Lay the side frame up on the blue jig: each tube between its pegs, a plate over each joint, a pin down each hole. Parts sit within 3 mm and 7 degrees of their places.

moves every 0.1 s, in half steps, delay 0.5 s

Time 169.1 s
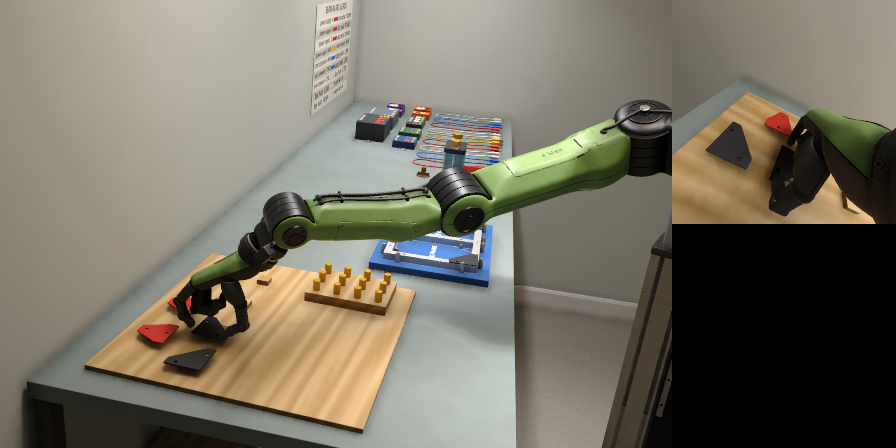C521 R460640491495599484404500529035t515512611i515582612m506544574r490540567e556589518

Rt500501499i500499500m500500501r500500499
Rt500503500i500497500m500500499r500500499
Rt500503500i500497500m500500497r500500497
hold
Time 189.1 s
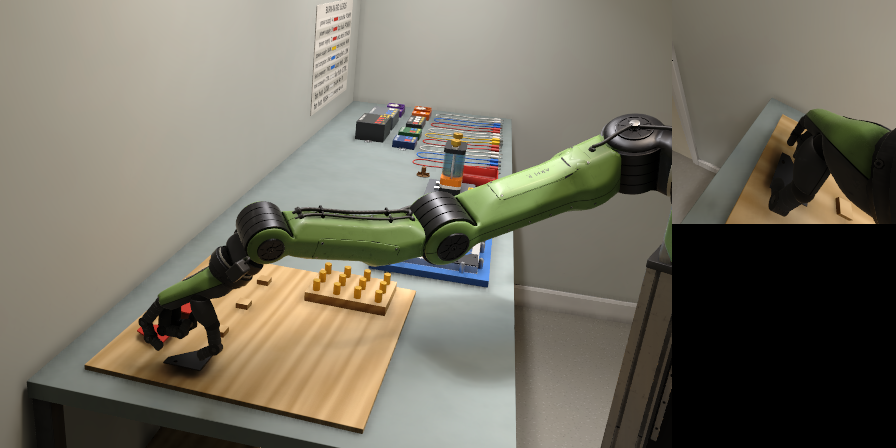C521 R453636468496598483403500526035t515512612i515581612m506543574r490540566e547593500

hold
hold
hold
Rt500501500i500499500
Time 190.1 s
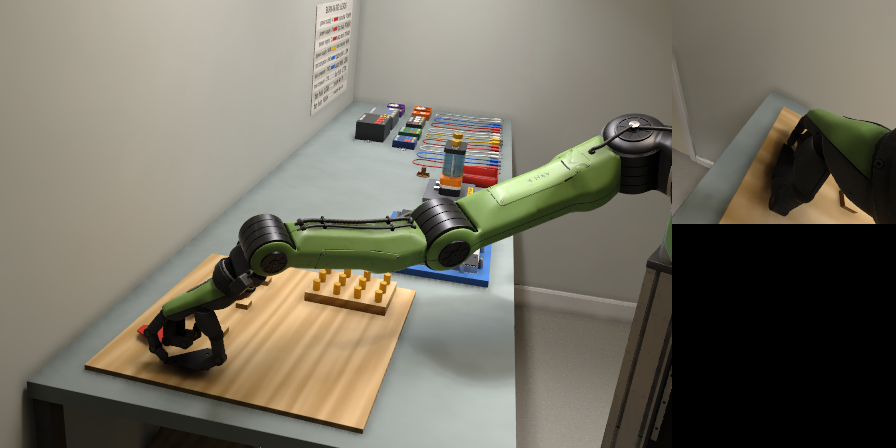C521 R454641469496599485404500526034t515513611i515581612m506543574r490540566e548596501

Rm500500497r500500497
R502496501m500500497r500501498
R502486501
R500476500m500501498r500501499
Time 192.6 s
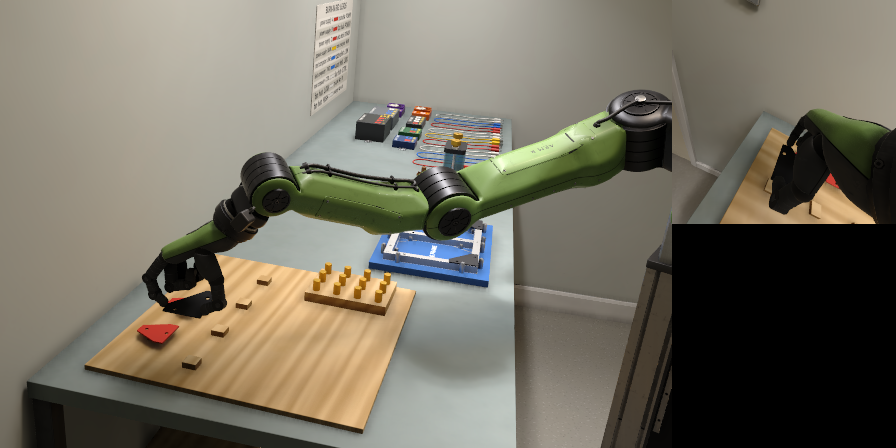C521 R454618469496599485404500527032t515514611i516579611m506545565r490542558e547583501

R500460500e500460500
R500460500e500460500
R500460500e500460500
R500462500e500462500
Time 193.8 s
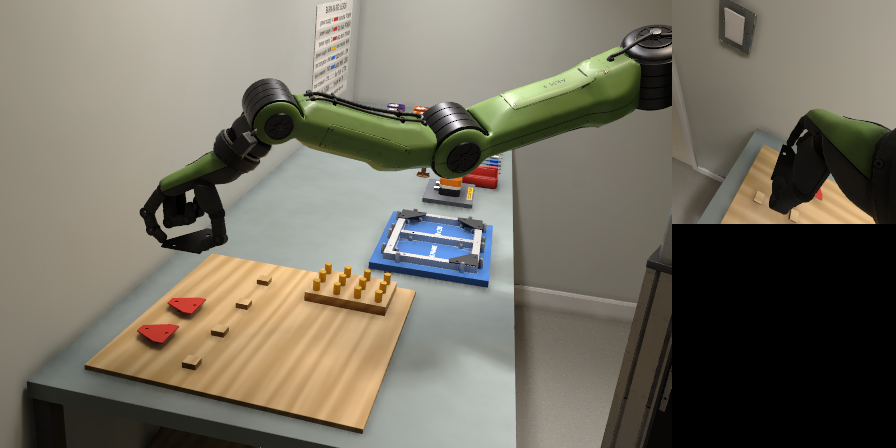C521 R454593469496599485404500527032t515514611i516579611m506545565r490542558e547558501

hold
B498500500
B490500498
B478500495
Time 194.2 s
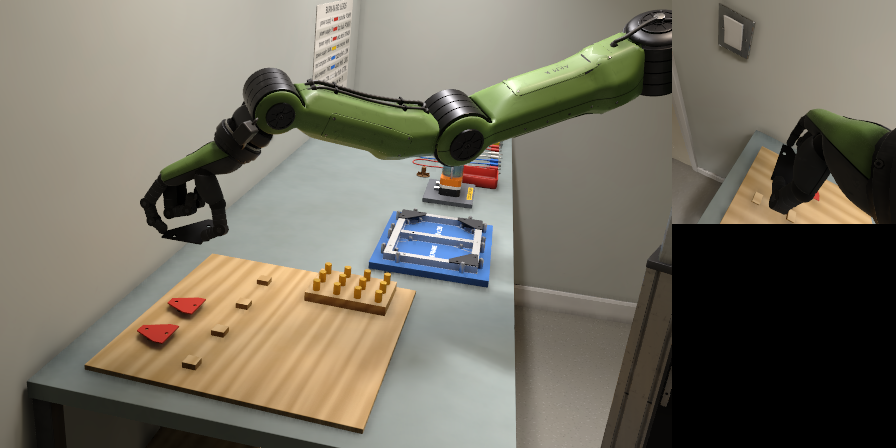C521 R454591469496599485404500527032t515514611i516579611m506545565r490542558e547554501

R503496503 B464500491
B452501488
B443501486
B438501486
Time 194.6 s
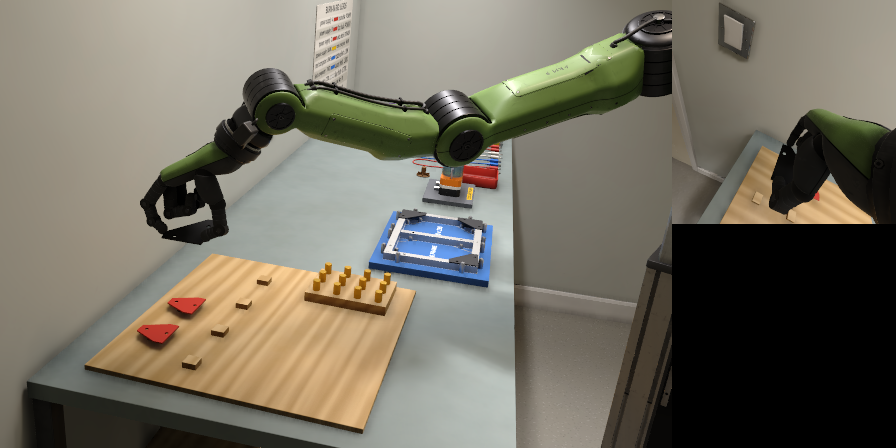C521 R455591469496599485404500527032t515514611i516579611m506545565r490542558e547555502

B435501487
B434501486
B437501487
B443501488
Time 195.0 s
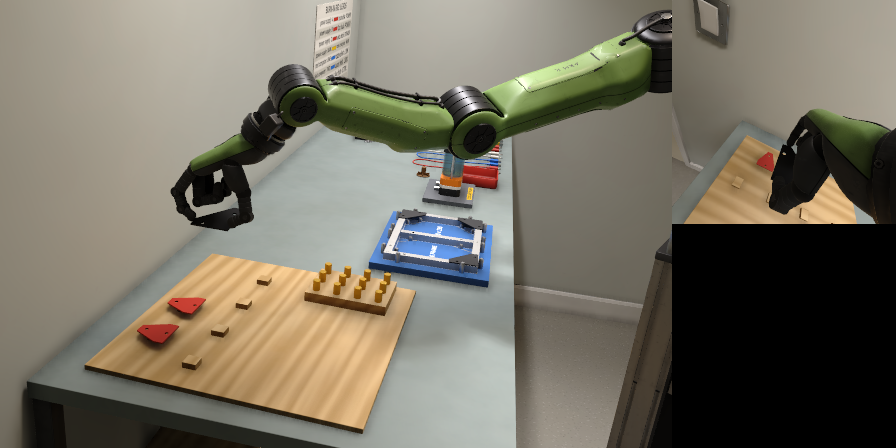C521 R463591488496599485404500530032t515514611i516579611m506545565r490542558e555555515

B451500489
B461500492
B474500494
B488500496
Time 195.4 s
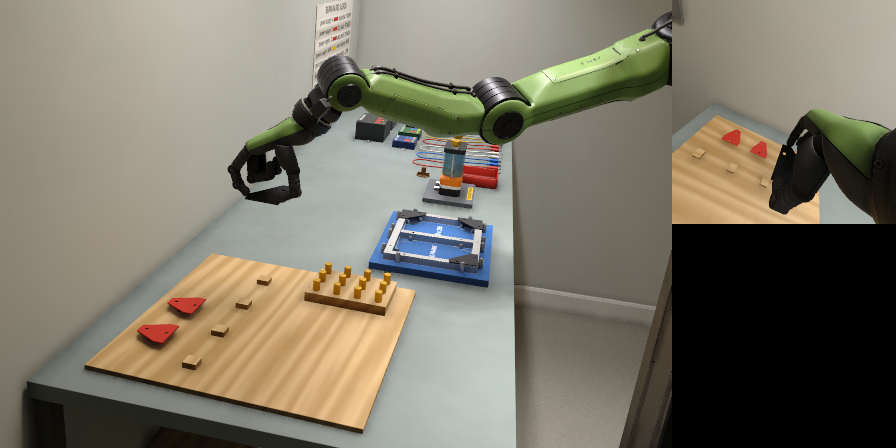C521 R479591517495599485406500533032t515514611i516579611m506545565r490542558e572554540

hold
hold
hold
hold
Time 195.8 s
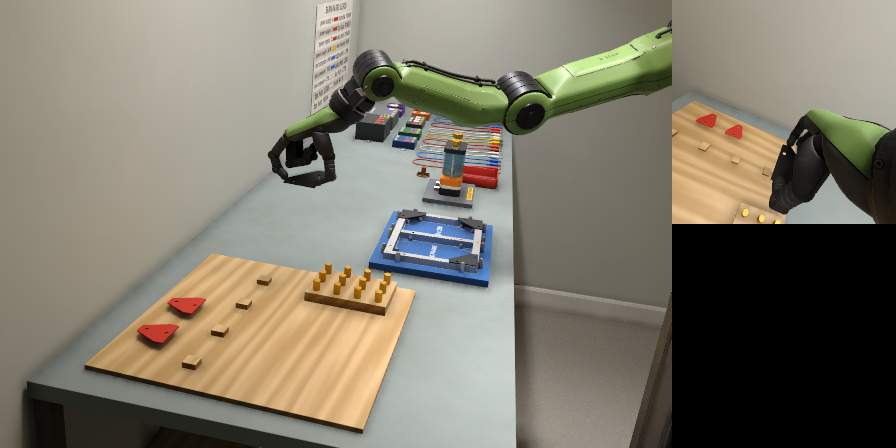C521 R492590538494599485407500536032t515514611i516579611m506545565r490542558e586554559

hold
hold
hold
R504508506498506499500
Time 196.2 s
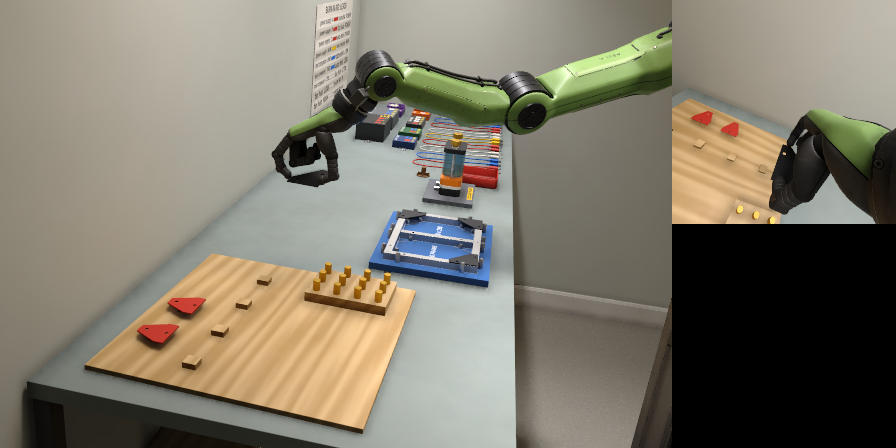C521 R492591539495599485407500536032t515514611i516579611m506545565r490542558e588554563

R512516518499514497500
R522524531497522497500
R527528539497528497500
R532536544497534497500
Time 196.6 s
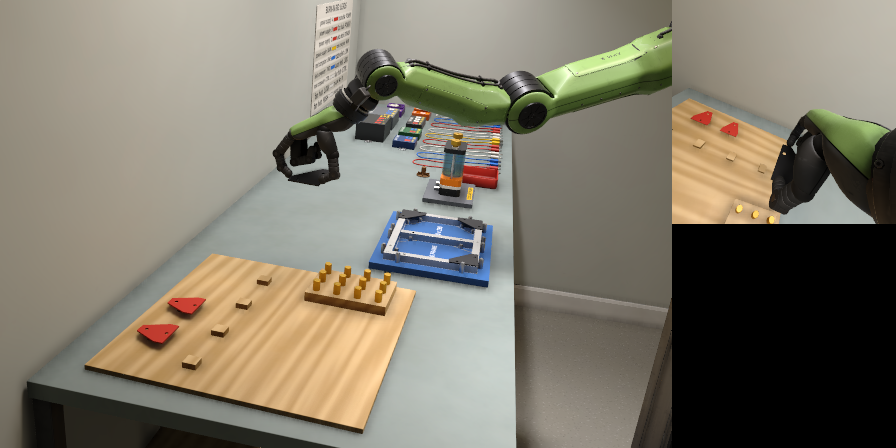C521 R493591540494599485407500536032t515514611i516579611m506545565r490542558e588554563

R535538545497536497500
R540538545497536497500
R540538545497538497500
R540538545499538497500
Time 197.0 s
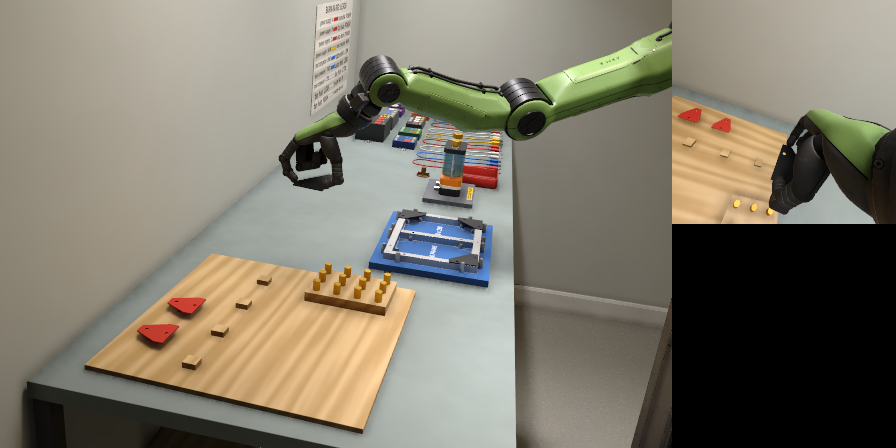C521 R496594544494599484412502547032t515514611i516579611m506545565r490542558e589558565

R541538543499536497500t501504499i500497499m500500499r500501499
R541536541501536498500
R544536540501538498500
R544536540501538498500
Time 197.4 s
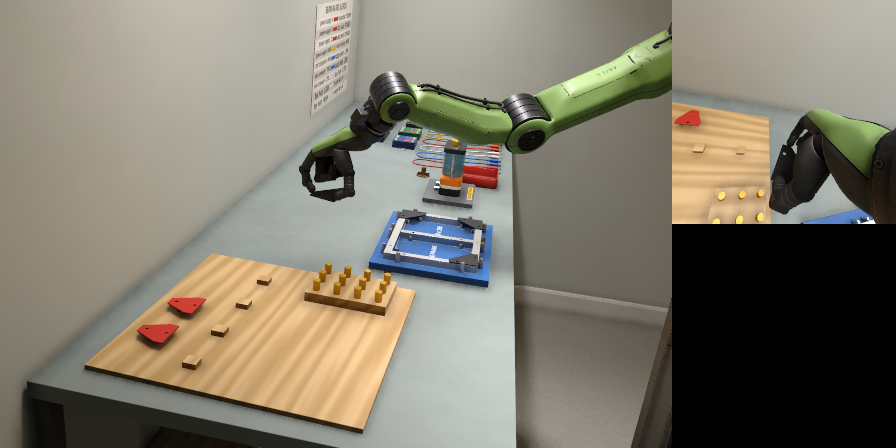C521 R503602553492598484426505568032t515514611i516579611m506545565r490542558e593566572

R543536537501536498500
R544534536503536499500
R544534536503536499500
R544534534503538499500
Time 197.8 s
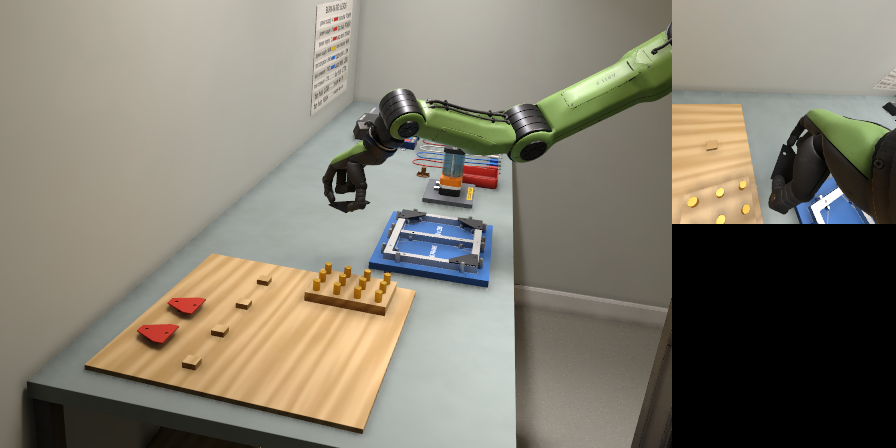C521 R511610562489598485447507585032t516515611i515579611m506545564r490543557e596572579

R543534531504538500500
R543534531504536500500
R543534531506536500500
R544534529506536500500
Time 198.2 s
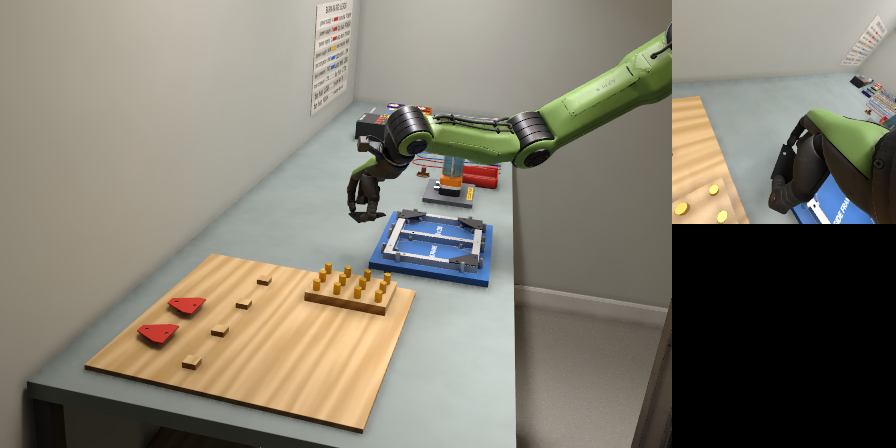C521 R520618570486599490472506596032t516515611i515579611m506545564r490543557e600576584

R544534525506534500500
R535526519506528500500
R526520515504522500500
R518512510504514500500
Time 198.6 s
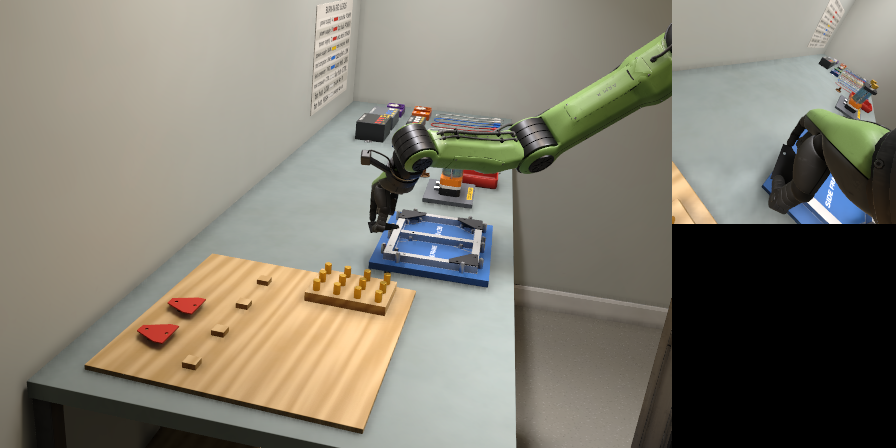C521 R529625577484599497498503600032t516515611i515579611m506545564r490543557e603580586

R511506505503508499500
hold
hold
hold
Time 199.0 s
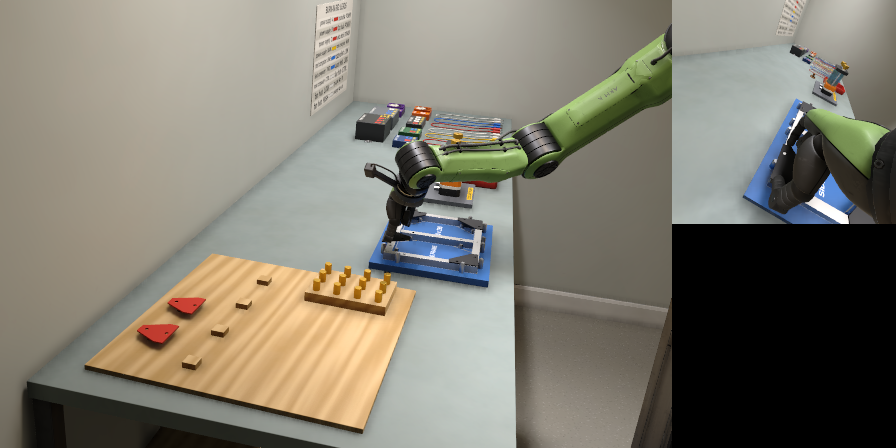C521 R537631582483598505521498598032t516515611i515579611m506545564r490543557e606582587

hold
Rt499503499
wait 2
R496508498499498502500
R495516496497496501500
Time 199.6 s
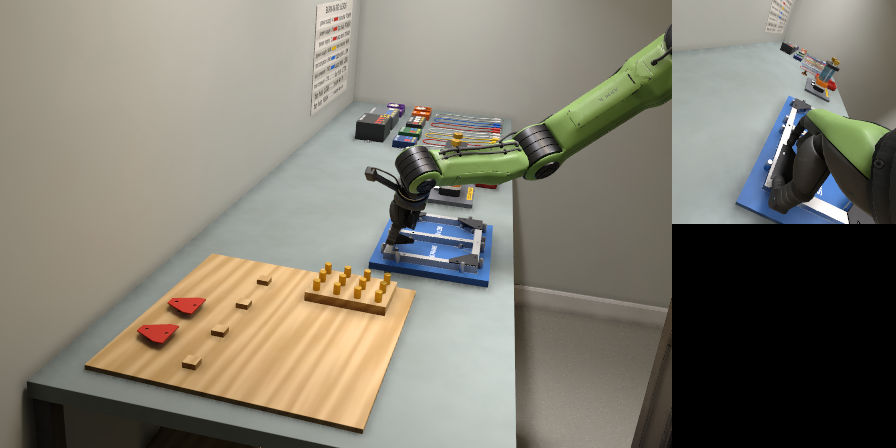C521 R539633583484598507526497597032t516515611i515579611m506545564r490543557e606583586

R497522497
R499520497498500499500
R501516498
hold
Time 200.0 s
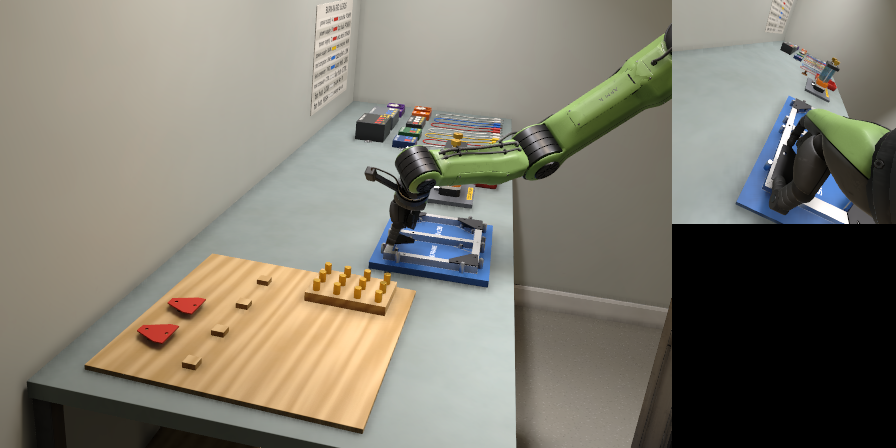C521 R539633583484598507526497597032t515514610i515579611m506545564r490543557e606583586

R500504500
hold
hold
R500496500t500503500
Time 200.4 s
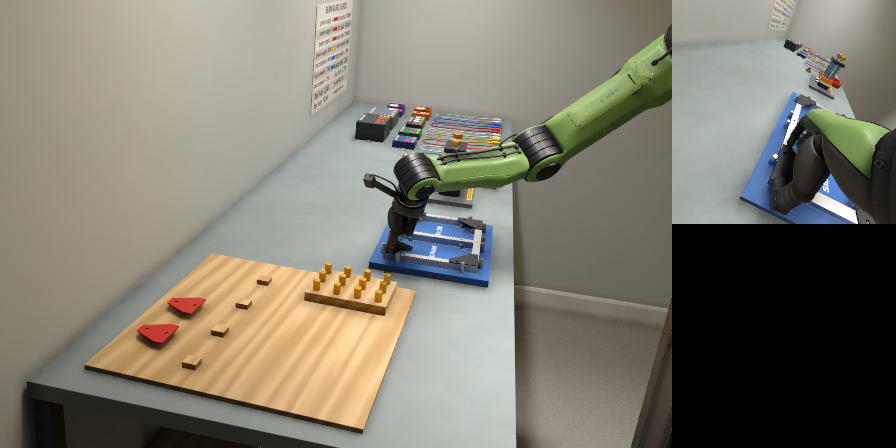C521 R538637582484599505524499597032t515514610i515579611m506545564r490543557e607583586

R500490500t500501500i500499500
R499482502t500499501i500501501
R498476499502498501500t499499503i500502504
R491472501500494500500t500497504i500503504m500500501
R480472500499488497500t500500498i500499497m500499510r500498509
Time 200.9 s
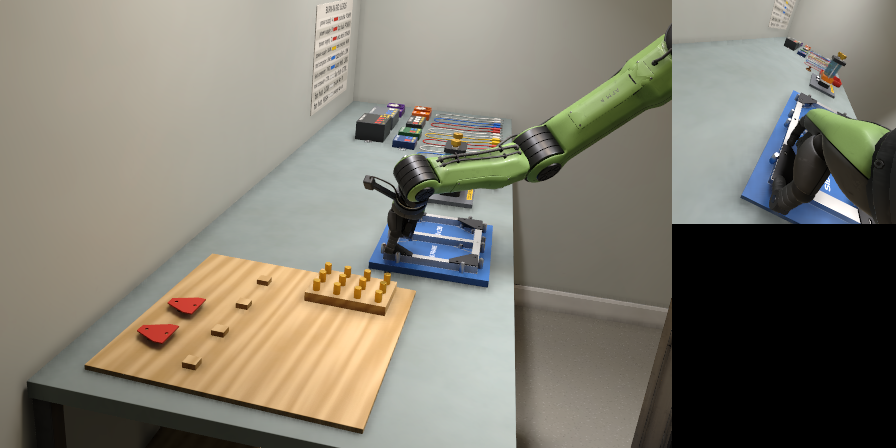C521 R538637582484599505524499597033t515514610i515579611m506545564r490543557e607584585

R468466500497482497500t501502498i500498498
R460458498497476497500t501507498i501494499m500500505r500499505
R451448497496470498500t500502500i500499500m500500502r500500502
R447440497496466498500t500505499i501495498m500500499r500500499
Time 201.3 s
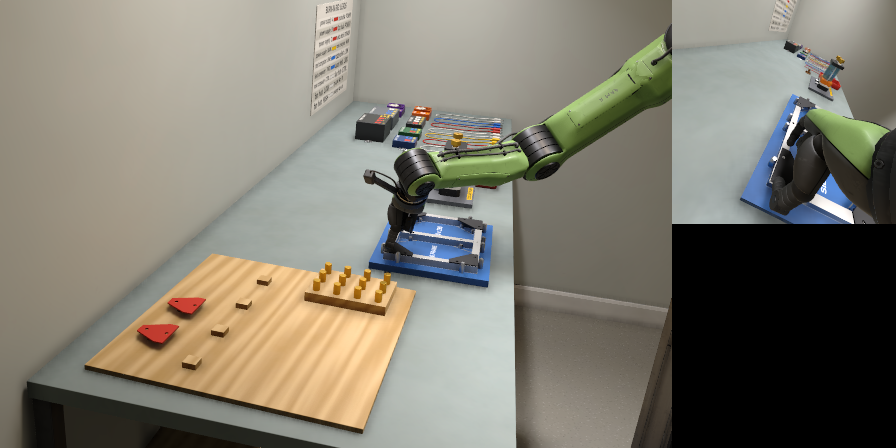C521 R538634582484599506523498597035t514513612i515581614m506545564r490543557e606583586

R445438497497466497500t500509498i501491497m500500497r500500497
R445438497497466497500t501510498i501490497m500500497
R445438492497464497500t500496499i499504499m500500502r500500502
R447438493498464499500t500490500i499510500m500500504
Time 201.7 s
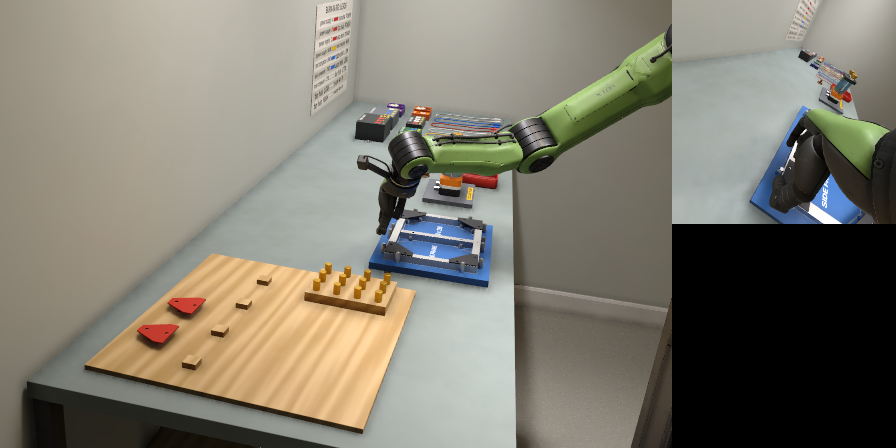C521 R531626582486599502509500600029t515517611i516577612m506544573r490541565e603580587

R448436494498464499500
R448436494498464499500t500495500
R449436492498464499500
R452436491500464500500i500501500
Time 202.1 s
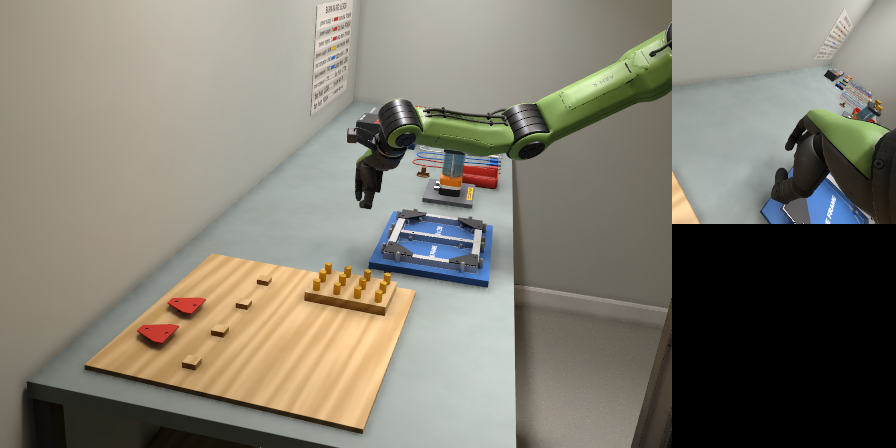C521 R519613581488599496485502599016t516525609i517569609m506543571r490541562e598573587

R454436492500464500500
R456436492500466500500
R456436492500466500500
R458434491500464500500
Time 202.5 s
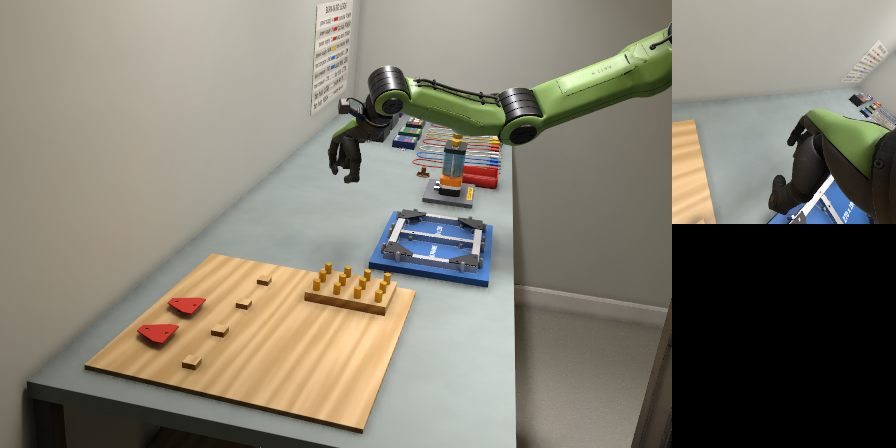C521 R508600580491599492460503591032t516514609i516579609m506544574r490541566e593565585

R461434490501464503500
R464436492501464503500
R466436492501464503500
R469436491501466503500
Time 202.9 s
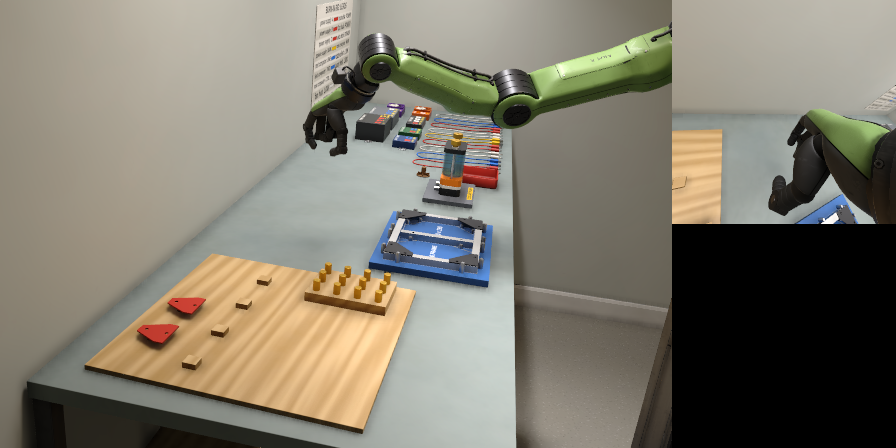C521 R499587578494599490438504578032t516514609i516580609m506544574r490541566e589557582

R472436490500466504500
R476438490500466504500
R483448493500472504500
R489464495501480503500
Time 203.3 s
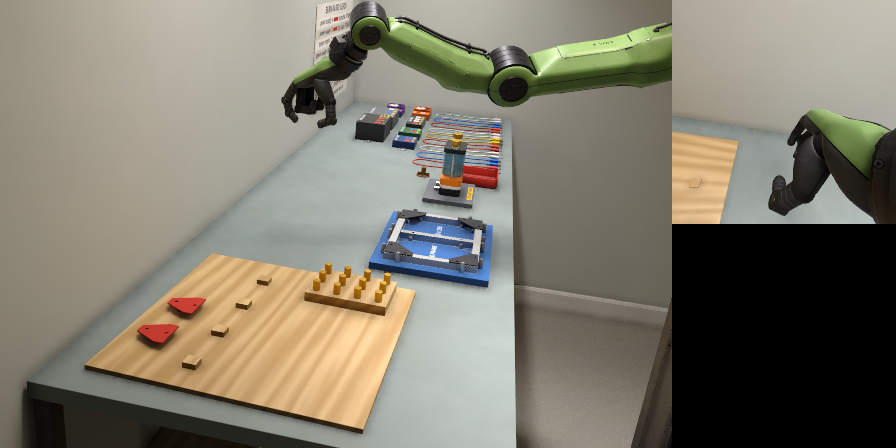C521 R491573576496599490420503560033t516514609i516580609m506544574r490541566e585545578

R494482498501488503500
hold
hold
hold
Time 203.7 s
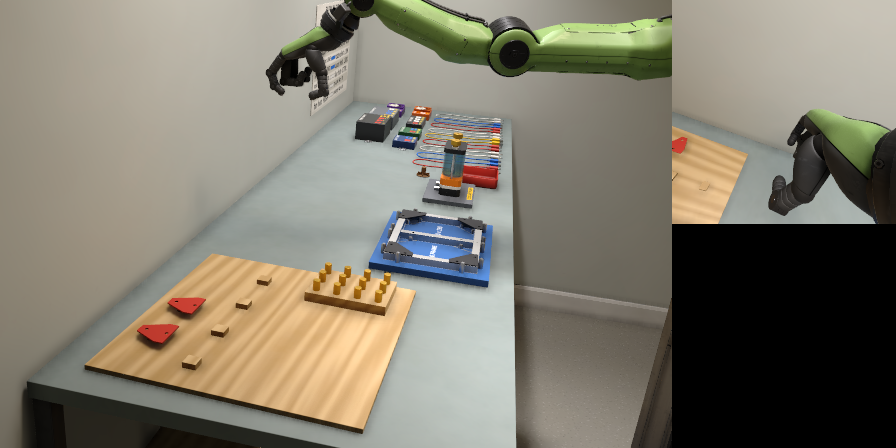C521 R486560575496599489408501538033t516514609i516580609m506544574r490541566e582532576

hold
hold
hold
R501500498
hold
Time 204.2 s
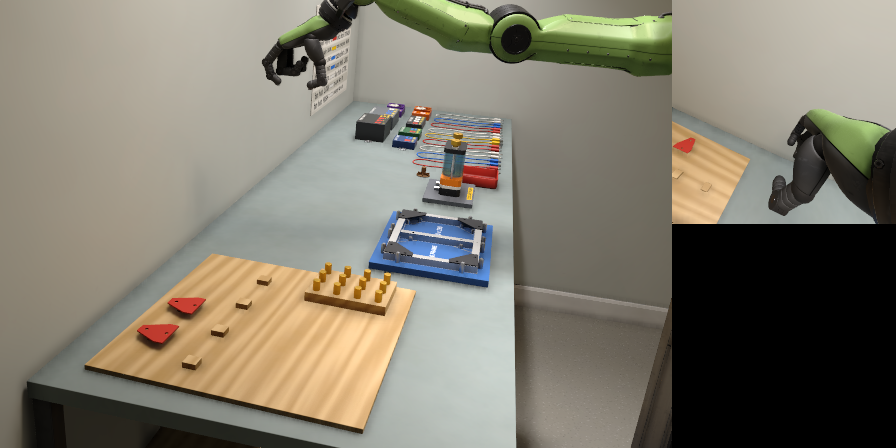C521 R485557574496599489405500531033t516514609i516580609m506544574r490541566e582526576

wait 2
B503500500
B513500502
B526500505
B540500508
B551501510
B559501511
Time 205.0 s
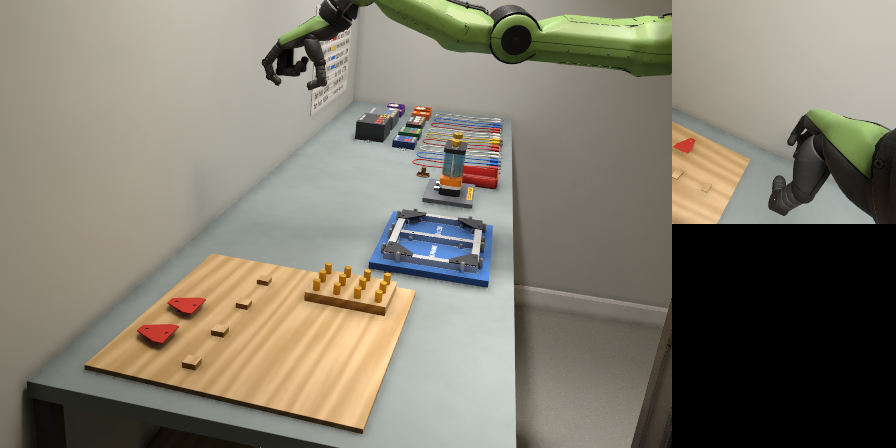C521 R485557574496599489405500532033t516514609i516580609m506544574r490541566e582526576

B564501511
B565501510
B562501510
B556500509
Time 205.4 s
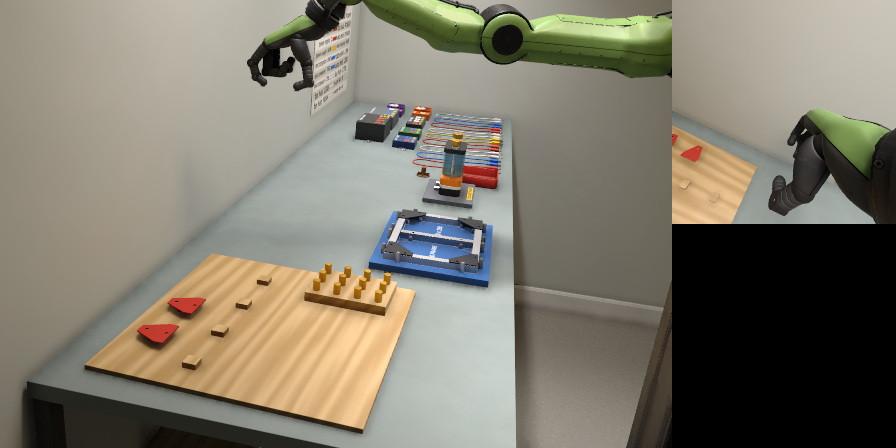C521 R477557563496599489405499530033t516514609i516580609m506544574r490541566e575526568

B548500507
B537500507
B523500505
hold
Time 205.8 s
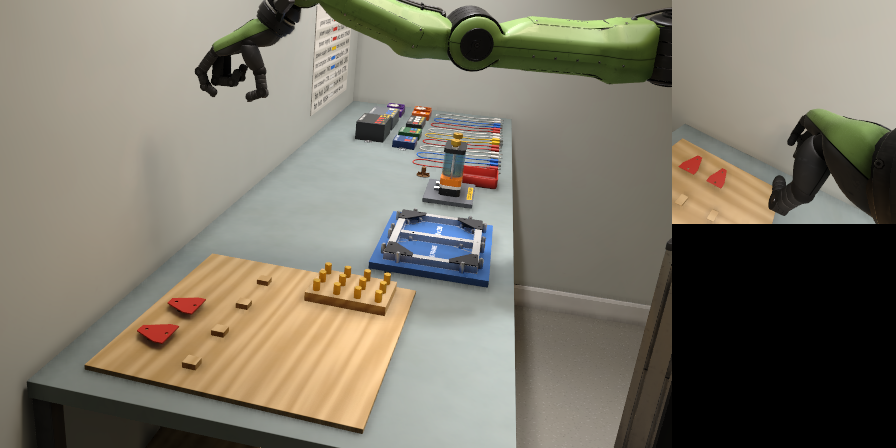C521 R458557535496599489404500527033t516514609i516580609m506544574r490541566e558526544

hold
hold
hold
hold
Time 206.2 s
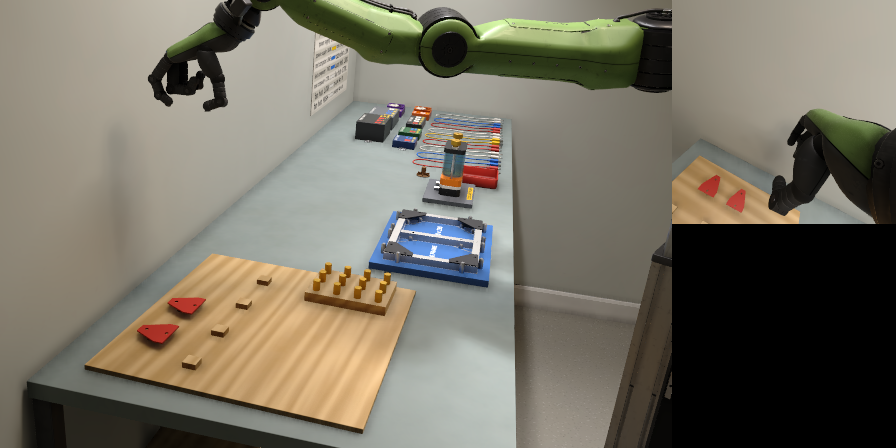C521 R446558515497599489403500525033t516514609i516580609m506544574r490541566e544526525

R498502495
hold
hold
hold
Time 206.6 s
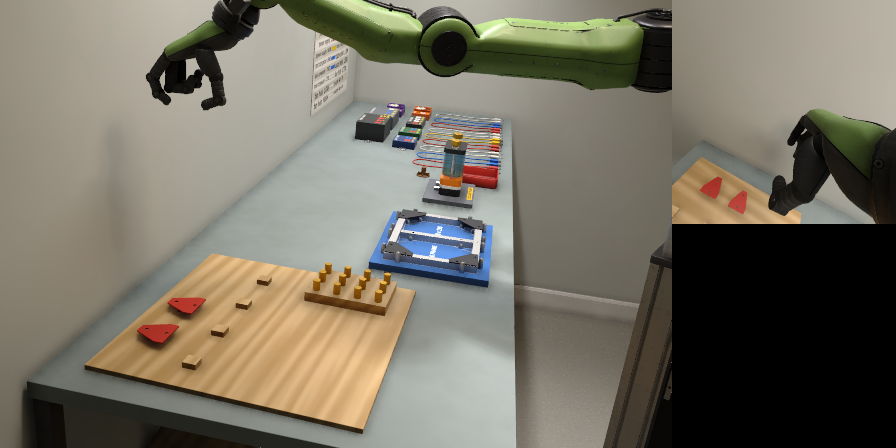C521 R446557516496599489403499525033t516514609i516580609m506544574r490541566e543526523

hold
hold
R500502500
R502508501e500508500
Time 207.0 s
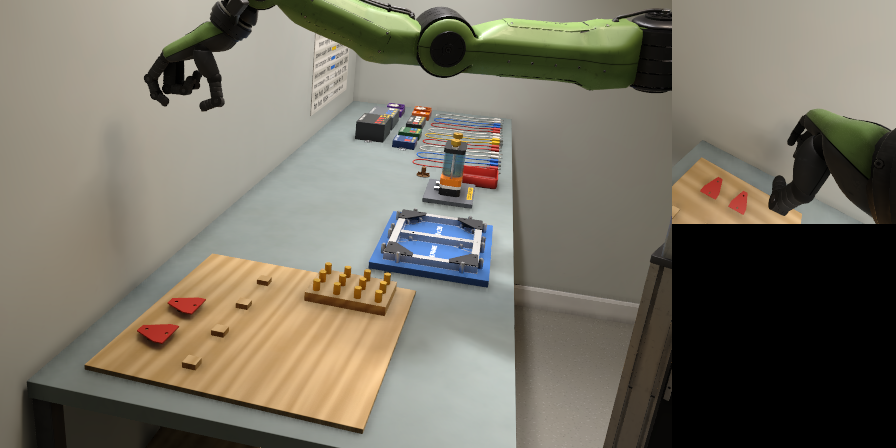C521 R446557515497599489403500525033t516514609i516580609m506544574r490541566e543526523

R502516501e500520500
R501526498e500530500
R501534498e500536500
R501544498e500544500
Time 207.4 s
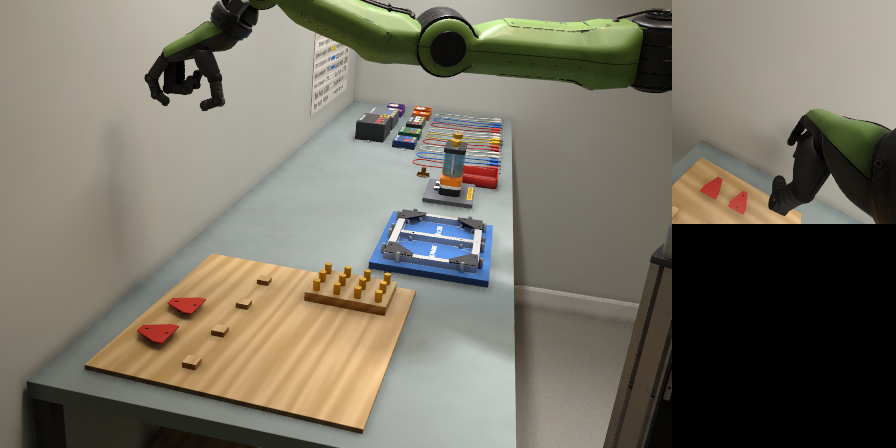C521 R446557515497599489403500525033t516514609i516580609m506544574r490541566e543526523

R500552500e500548500
R500558500e500548500
R502556501e500548500
R503552499e500548500
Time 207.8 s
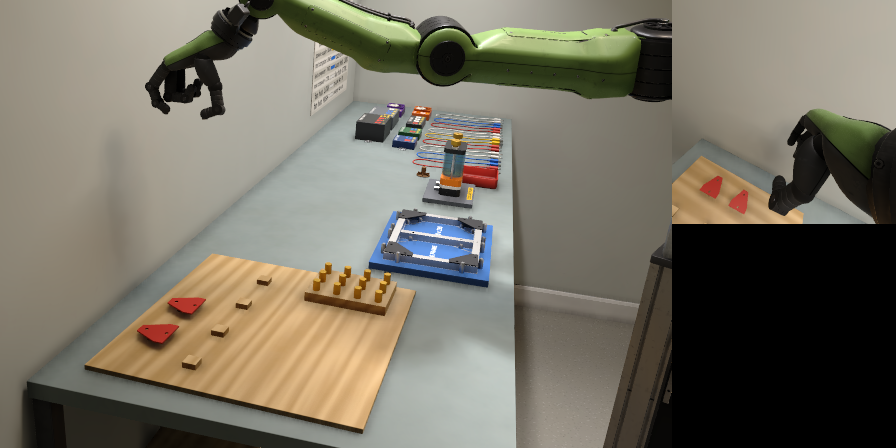C521 R446561515497599489403499525033t516514609i516580609m506544574r490541566e543530523

R503548499e500548500
R502548501e500548500
R502548501e500546500
R502548501e500546500
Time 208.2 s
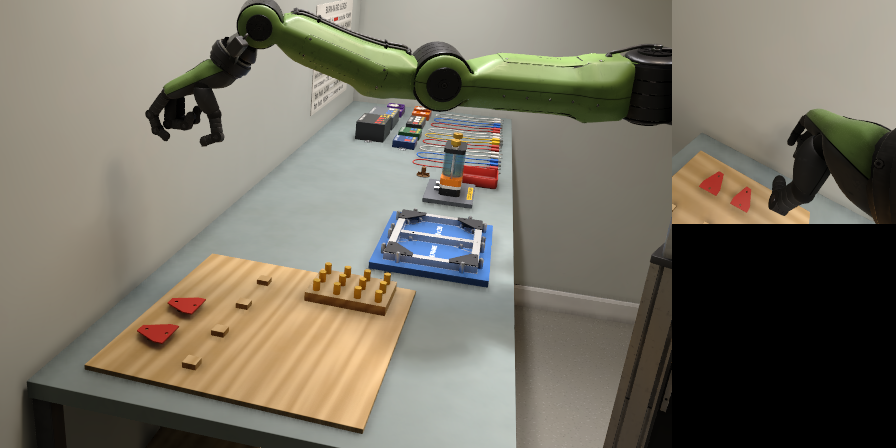C521 R446573515497599489403500525033t516514609i516580609m506544574r490541566e543539523

R502546501e500546500
R503546499e500548500
R503546499e500548500
R503548499e500546500
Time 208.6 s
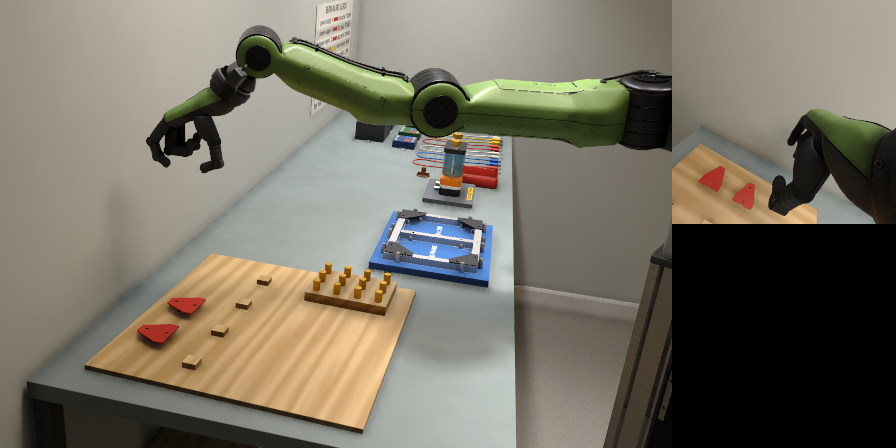C521 R446583515497599489403500525033t516514609i516580609m506544574r490541566e543550523

R502548501e500546500
R502546501e500546500
R502544501e500546500
R502546501e500546500
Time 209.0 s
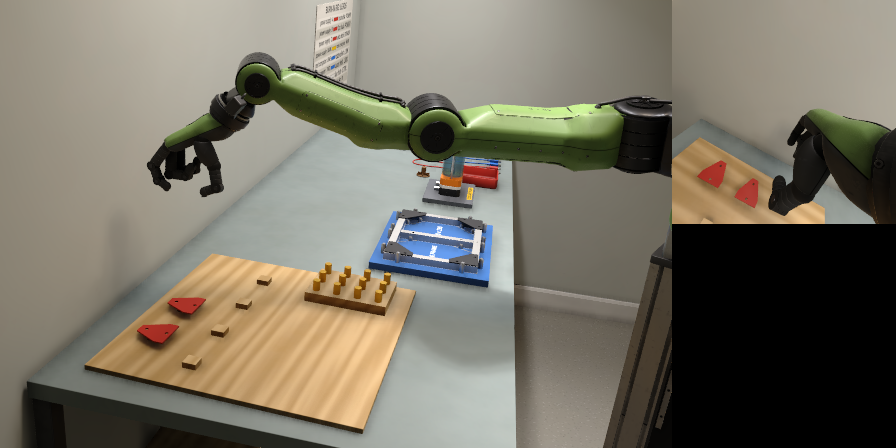C521 R446593515497599489403500525033t516514609i516580609m506544574r490541566e543559523

R502548501e500548500
R502548501e500548500
R501548498e500548500
R503546499e500546500
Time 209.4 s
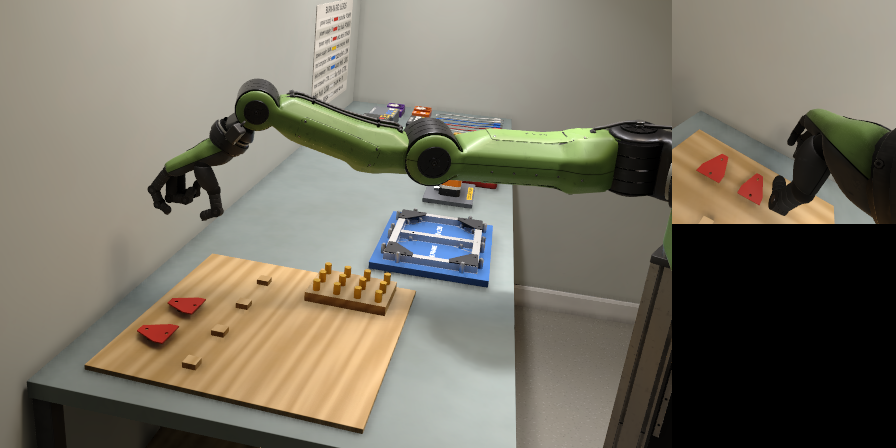C521 R446603515497599489403500525033t516514609i516580609m506544574r490541566e543569523

R503546499e500546500
R502544501e500546500
R502540501e500546500
R500532500e500542500
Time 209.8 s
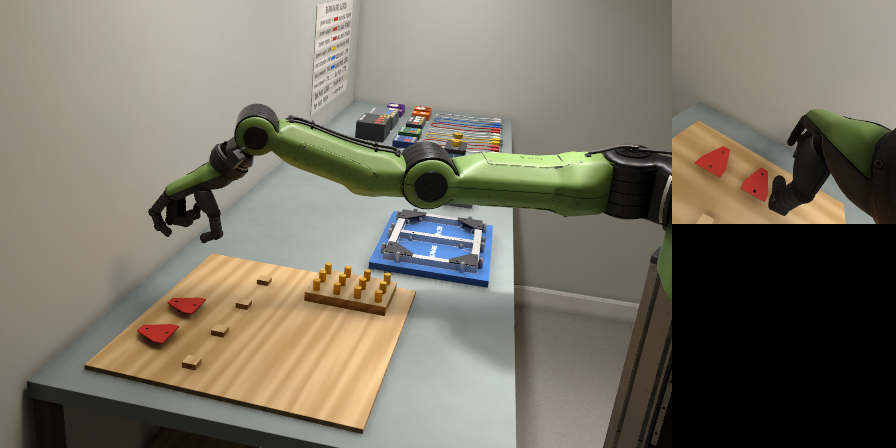C521 R446613515497599489403500525033t516514609i516580609m506544574r490541566e543579523

R500522500e500528500
R500512500e500514500
hold
R501502498
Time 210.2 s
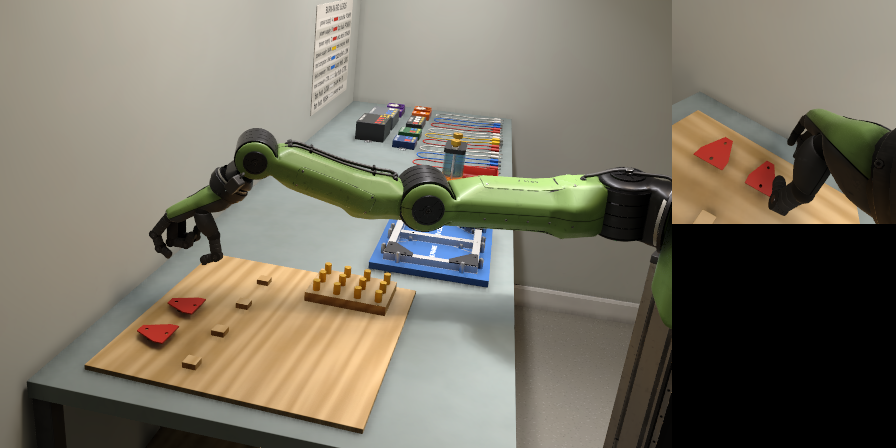C521 R446623515497599489403500525033t516514609i516580609m506544574r490541566e543589523

hold
hold
hold
R499516497
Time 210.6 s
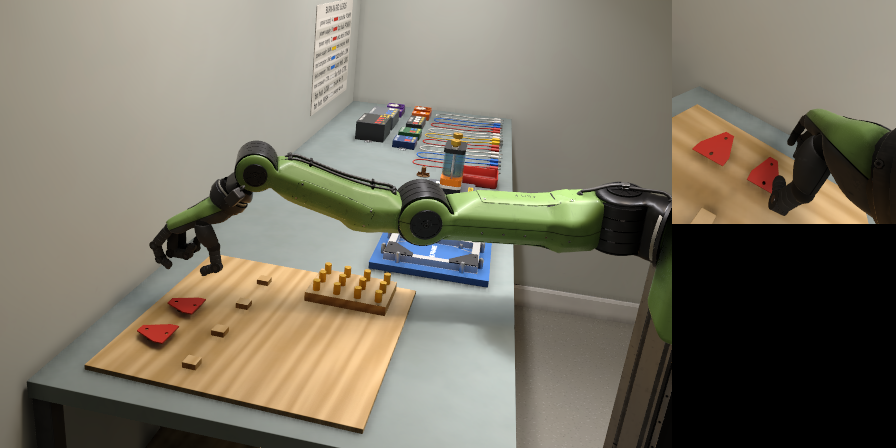C521 R446627515496599489403499525033t516514609i516580609m506544574r490541566e543596523

R496532494
R495542491
R495540491
R499528493
R500516496
R501508498500500500500
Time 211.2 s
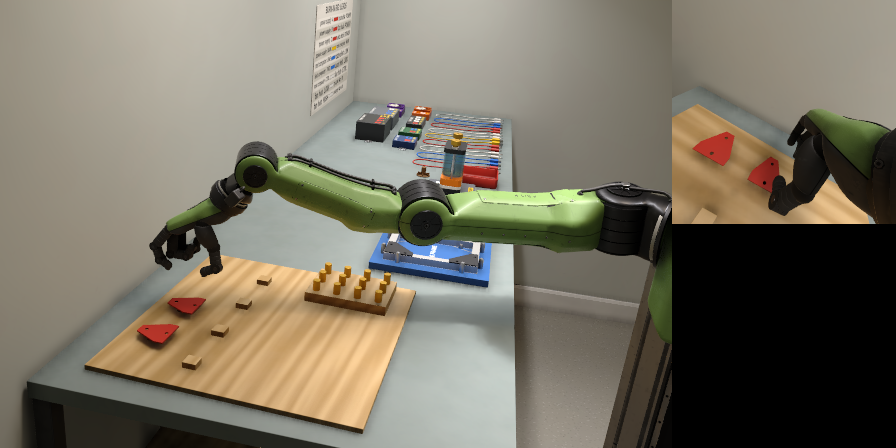C521 R446628515497599489403499525033t516514609i516580609m506544574r490541566e543596523

hold
hold
hold
hold
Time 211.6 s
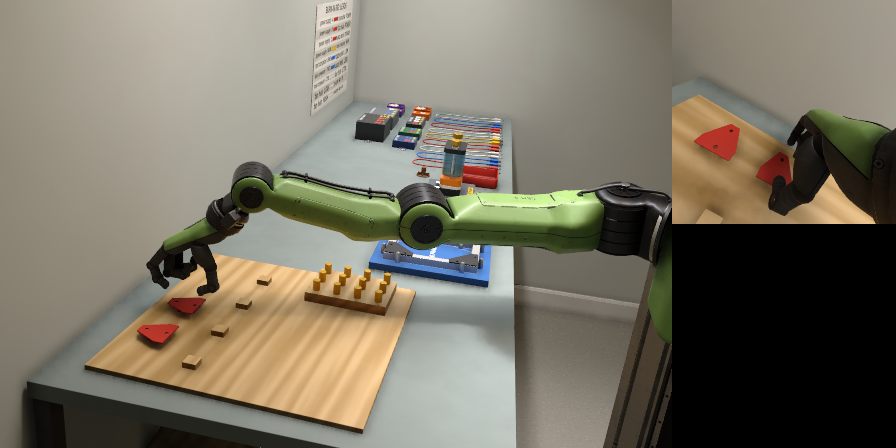C521 R445635513497599489403500525033t516514609i516580609m506544574r490541566e543597522

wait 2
R501510498502502501500
R501522498
R501526498
R500518500
R501510498
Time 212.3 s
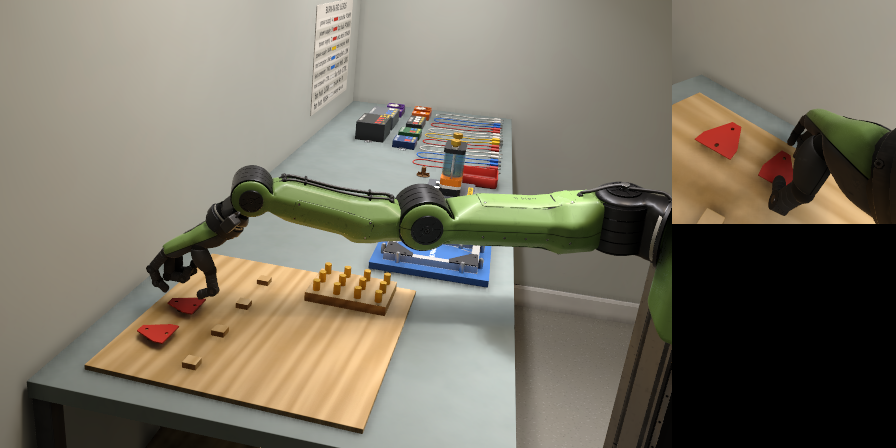C521 R445637513497599489403500525033t516514609i516580609m506544574r490541566e543597522

R501506498
hold
hold
Rt500503497i500497498
